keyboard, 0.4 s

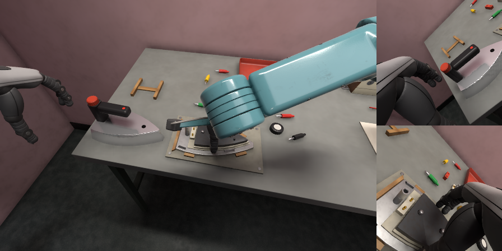R 70 365 272, 3 100 -1, 20 0 98, 77, tips 15 1 124, 24 94 125, 7 92 125. L -279 265 239, 0 100 0, -19 0 -98, 84, tips 15 3 124, 24 -96 125, 7 -97 125. Base. Camera 1203, 0 77 63, 100 0 0

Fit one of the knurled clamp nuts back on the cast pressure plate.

R> r36 index 0 -2 0
